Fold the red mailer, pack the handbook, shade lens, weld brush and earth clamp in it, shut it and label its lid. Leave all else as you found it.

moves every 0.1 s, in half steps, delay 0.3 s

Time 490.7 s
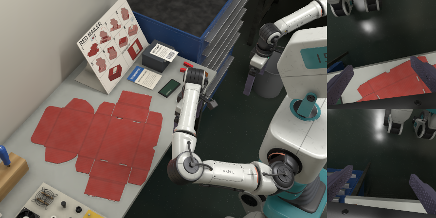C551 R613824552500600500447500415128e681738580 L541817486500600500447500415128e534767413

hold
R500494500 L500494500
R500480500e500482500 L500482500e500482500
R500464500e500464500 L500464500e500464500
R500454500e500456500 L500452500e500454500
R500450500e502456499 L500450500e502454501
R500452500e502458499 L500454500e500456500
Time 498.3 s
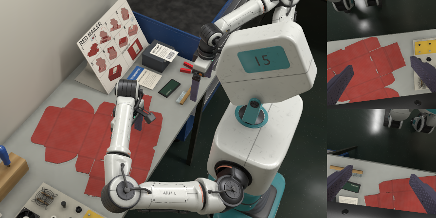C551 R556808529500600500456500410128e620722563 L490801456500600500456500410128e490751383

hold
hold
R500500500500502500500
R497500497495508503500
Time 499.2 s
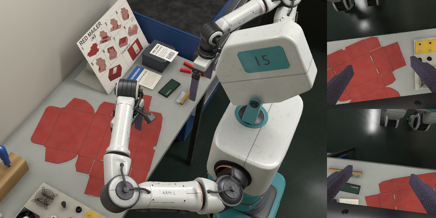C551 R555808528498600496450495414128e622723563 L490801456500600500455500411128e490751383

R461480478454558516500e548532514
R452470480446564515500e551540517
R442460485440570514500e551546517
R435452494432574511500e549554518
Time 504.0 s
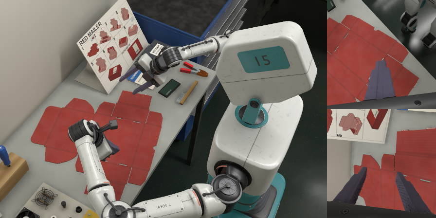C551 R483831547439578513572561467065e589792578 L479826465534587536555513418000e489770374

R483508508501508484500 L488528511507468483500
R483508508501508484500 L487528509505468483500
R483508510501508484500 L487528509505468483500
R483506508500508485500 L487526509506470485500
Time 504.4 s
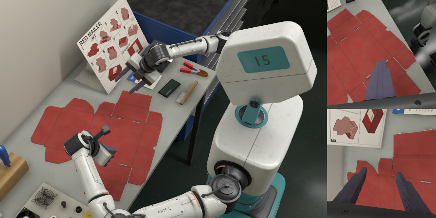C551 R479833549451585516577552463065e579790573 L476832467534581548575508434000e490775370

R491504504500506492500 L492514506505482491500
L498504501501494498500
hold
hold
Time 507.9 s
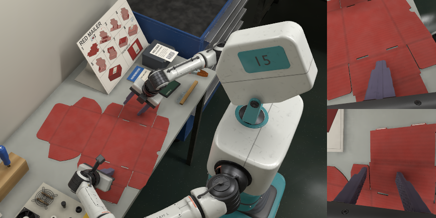C551 R491864544461590520580543458064e579801570 L474867467531574560589501453000e492792368

R563510468 L512510489
R542510477 L509510492
R519508491
R507494498
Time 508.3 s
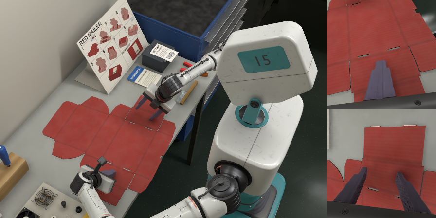C551 R504864538461590520580543458064e586802573 L475867465531574560588501453000e493791366

R504480499
R498480499
hold
R500498500
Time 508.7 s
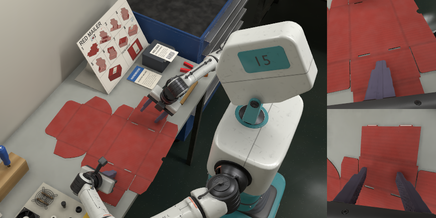C551 R507863536462591519580542458065e588803574 L476867465531574560588501453000e493791366

hold
R502500494 L504506501
R516502459500498500500e486502492 L507490525498498499500
R532502418500496500500 L513474556
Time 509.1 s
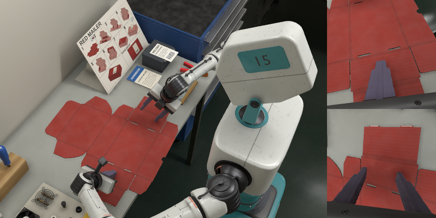C551 R508861536463591519580542458065e588802574 L476867465531574560588501453000e493791366

R541502402500494500500 L512476581500496500500
R544504400500494500500 L511490591500494500500e476496562
R543504402500496500500 L510498595500494500500
R541502402500496500500 L510498595500494500500
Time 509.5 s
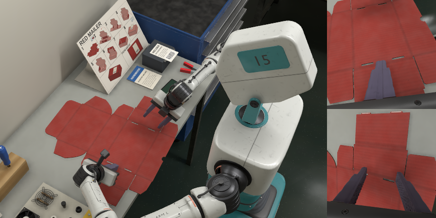C551 R512861524462591518581542459065e584803572 L477863473530574560589500454000e492790369

R542502400500494500500 L510500595500494500500
R540502405e443516440 L510500588500494500500
R525502443e461500464 L505508554
R508500481501498498500 L501518517
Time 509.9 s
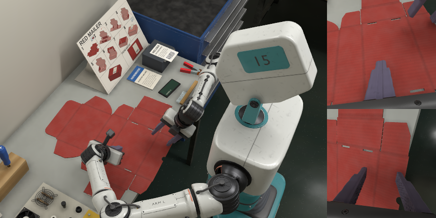C551 R521861502461590517582543463065e574810563 L480863494528574561591499458000e487790384

L500524500
L501522498
L510514495
L519510491
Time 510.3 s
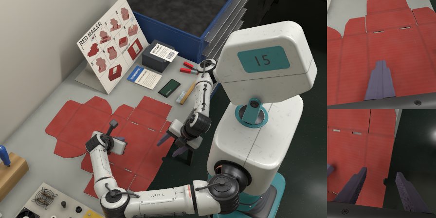C551 R526861492461590517583543464065e566811554 L481866503527574561592499460000e486792395

L519510491
L512510493
L508510494498500499500
hold
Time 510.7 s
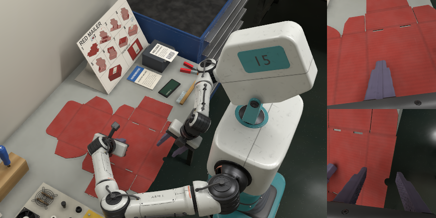C551 R526861492461591517583542464065e566811554 L483867503527574562592500460000e486793394

hold
hold
hold
hold
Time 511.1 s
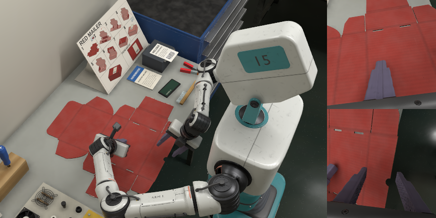C551 R526862492461591517583542464065e566811554 L483867503526574562592501461000e486793393

R500502500
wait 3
R494514505
R489528509
R486534511
R484530512500498500500
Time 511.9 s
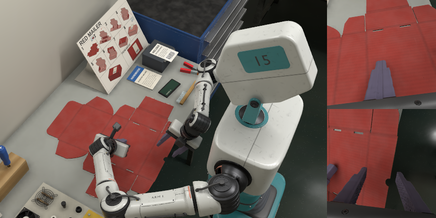C551 R526862492461591517583542464065e566811554 L483867503526574562592501461000e486793393

R483518510
R481502509
R479470506
R479442508
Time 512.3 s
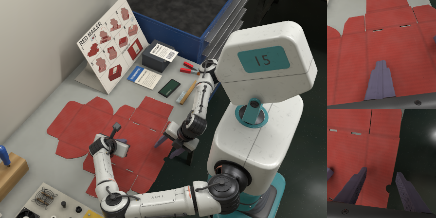C551 R523868494461591517584542465065e568813555 L483867503526574562592501461000e486793393

R467432513
R453438518
R437450523
R430464527
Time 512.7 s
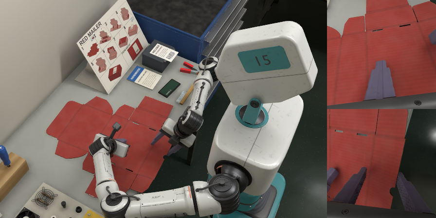C551 R520863496462591516584541465067e567810556 L483866503525574563592501461000e486792392

R426484531 L511512497
R429504529
R433524529
R443540525
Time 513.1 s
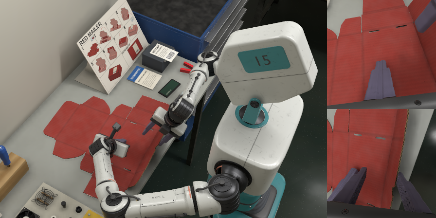C551 R510853500462591516584541465066e564803557 L483867502525574562592501461000e486793392

R466542517
R488538507
R499538502
R502546501500500500500
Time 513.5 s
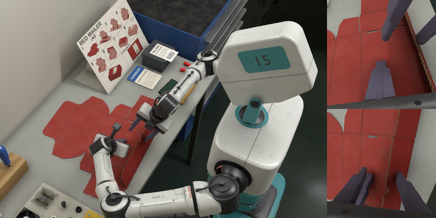C551 R496856505462591516584541465065e563803557 L483867502526574562592501461000e486792392

R502546501
R504544501 L501508496499500496500
L494498484498496487500
L486486471495492480500
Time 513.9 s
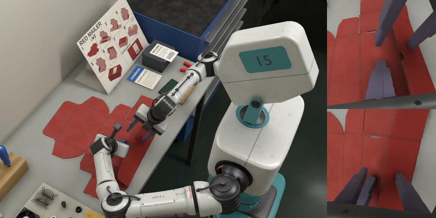C551 R494859506460590516583543465063e564804557 L484867502526574562592501461000e486793393

L478476467497488476500
L477474466497486474500
L477472464497488474500
L478470460498488477500
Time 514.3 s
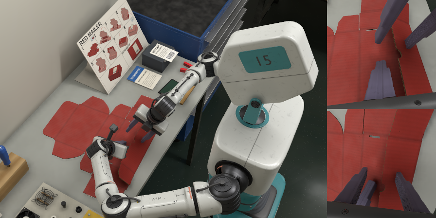C551 R494860506460590516583543465063e564804557 L483865499529573562593493464000e487793390

L479468458498488477500
L481466457497488474540
L485466460497488474540
L488472463497488476540
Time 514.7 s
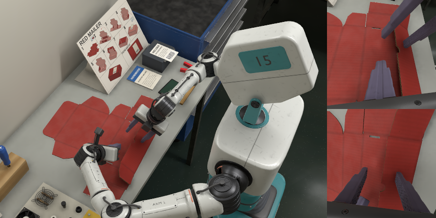C551 R494860506460590516583543465063e564804557 L478859491536568564593475474000e487792384

L492478471497488476540
L494480477497488474540e505492483
L497480476499488475540e503492484
L496478472498488477533
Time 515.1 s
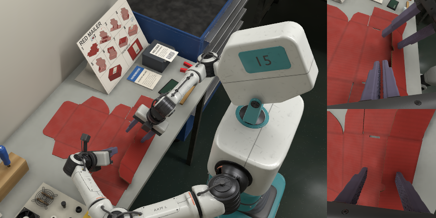C551 R494860506460590516583543465063e564804557 L475851482542562566589458483017e489791378

L496476470497486476500
L497472468497488474500
L495472465497488474500
L498472464497488476500
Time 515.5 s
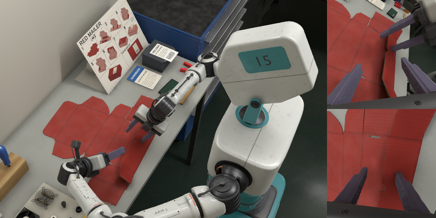C551 R494860506460590516583543465063e564804557 L474846476546555570581442492090e490789373

L498472464498488477500
L495472465499488475500
L497472466497488474500
L497470466497488476500
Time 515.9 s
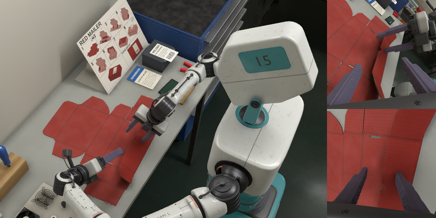C551 R494860506460590516583543465063e564804557 L474840468548548573569428501090e492788367

L497470466498488477500
L495472465499488475500
L497476468497488474500
L495478474497488476500
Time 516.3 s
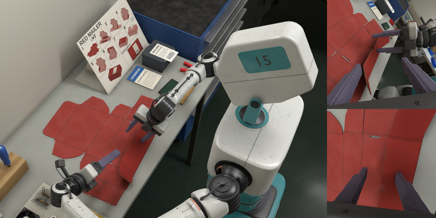C551 R494860506460590516583543465063e564805557 L474833460549540577554417509090e495786360

L498482479498488477500
L497486480498488477500
L497488476497488476500
L498492472497488476500
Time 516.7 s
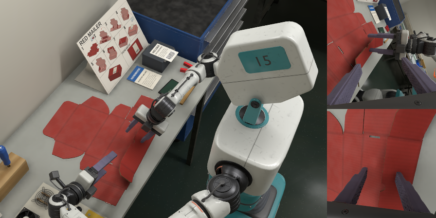C551 R494860506460590516583543465063e564805557 L474827453548533581537408515090e499785354

L499512481499488475500
L501534496498488477500
L499528504498492487500
L497510503499498496500
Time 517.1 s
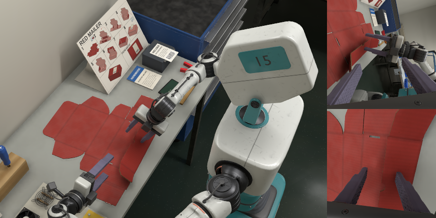C551 R494860506460590516583543465063e564805557 L474824447545526585519404520090e502784350

L498504501
hold
hold
hold
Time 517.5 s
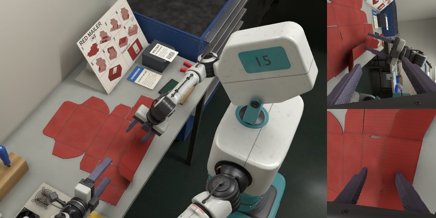C551 R494860506460590516583543465063e564805557 L474828447543522588507402521090e503786349

L496502501
hold
L495502503
hold
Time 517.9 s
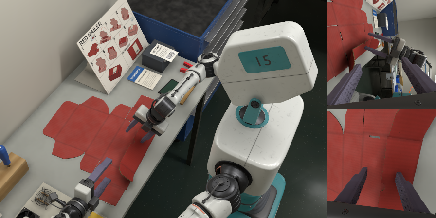C551 R494860506460590516583543465063e564805557 L474828447543522588507402521090e503786349

L498502501
hold
hold
hold
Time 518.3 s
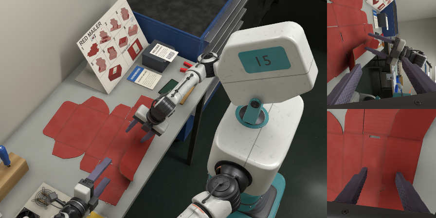C551 R494860506460590516583543465063e564805557 L474828447543522588507402521090e503787349

hold
hold
hold
hold
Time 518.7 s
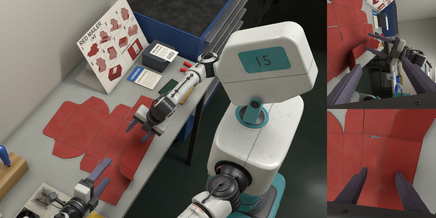C551 R494860506460590516583543465063e564805557 L474828447543522588507402521090e503787349

hold
R532528489493500481477
R556522479487500467500
R561512476486500463500e493496494
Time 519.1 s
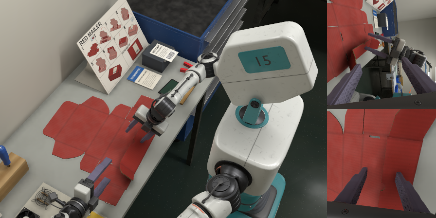C551 R494860506460590516583543465063e564805557 L474828447543522588507402521090e503787349

R557498475485500464500e490492493
R555492476485500464500
R552490480487500467500
R533492487492500479500
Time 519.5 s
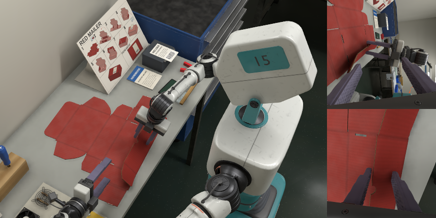C551 R502862503477597509589524462040e564804556 L473829447543522588507402521090e503786349

hold
hold
R500502500500500500460
hold
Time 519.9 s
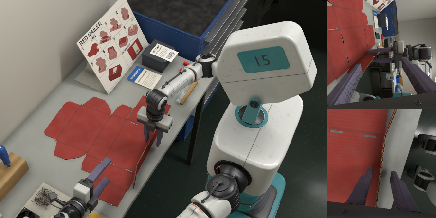C551 R512860499499600500592501461040e562804555 L473828447543522588507402521090e503786349

hold
hold
hold
hold
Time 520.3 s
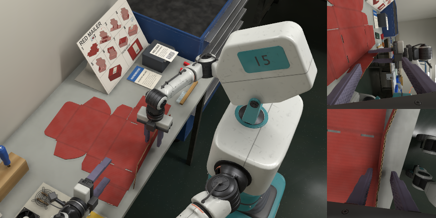C551 R513860499500600499592500461040e562804555 L473828447543522588507402521090e503786349

hold
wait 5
R502496499498498499500
R523466498492490500500
R547434497484482497500
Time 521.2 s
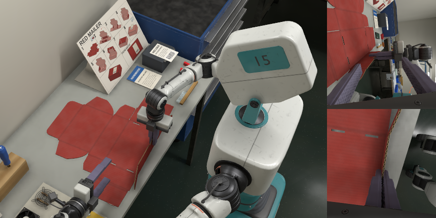C551 R513860499500600499592500461002e562804555 L473828447543522588507402521090e503787349

R559418498478480496500e531456551
R561416497477482493500e532452549 L500504500
R562416495477482493500e531462538 L501520502
R558422494479482494500e529458536 L503538505
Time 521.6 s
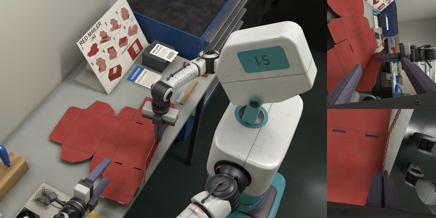C551 R519851498501600491595496470002e565802559 L473828447543522588507402521090e503787349

R537450496487488494500e516462523 L503544505
R513482498 L504544509500502500500
L514534537499508498500
L529526567499518496500e467520557
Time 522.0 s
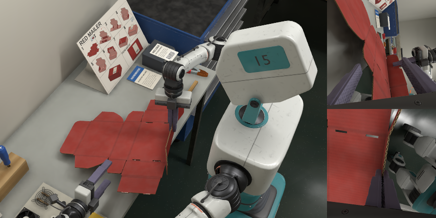C551 R532834497506597477598490483002e572793568 L474834448543522588507402521090e502788351

L535520581499522496500e460518572
L535518581497522495500
L535518581497522495500
L533518574499520498500
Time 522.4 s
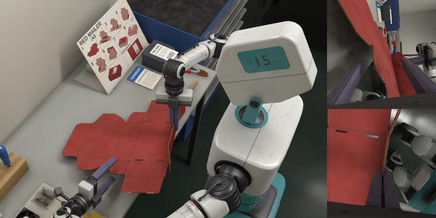C551 R532833497508597476598488484002e572790569 L478841458552521583507402520090e498793358

L520512545498512499500
L506504514
hold
L499500498500500500460
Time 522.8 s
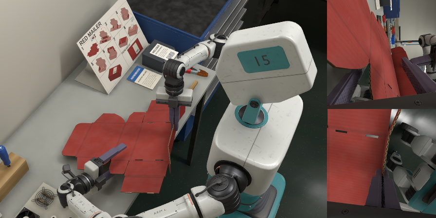C551 R532833497508597476598488484002e572790569 L485845474565520574507402521090e491798376

L500500500500500500460
L499500502500500500460
L500500500
hold
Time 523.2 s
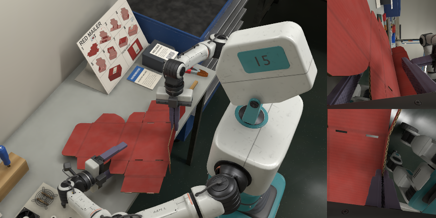C551 R532833497508597476598488484002e572790569 L485845474565521573507403521090e490798378

L500500500500500500460
L500500500500500500460
L500500500500500500460
L500500500500500500460
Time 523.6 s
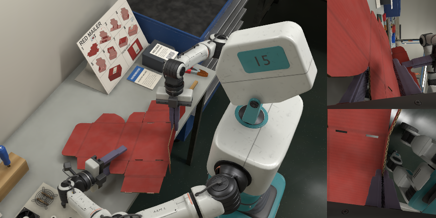C551 R532833497508597476598488484002e572790569 L486845474565521573507403521050e490798378

L500500500500500500460
L500500500500500500476
hold
R498500499 L498502499501500502500
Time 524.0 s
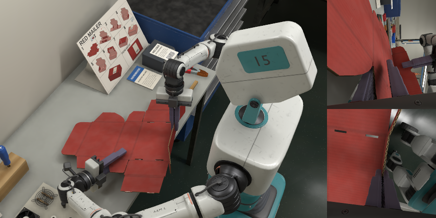C551 R532833497508597476598488484002e572790569 L485845474565521573507403521014e490798378

R494508500502502501500 L493506504506504516500
R487516500504504501500 L485510510510508530500
R485520502506506502500 L482512513510510536500
R485520502505506504500 L480514513512512539500
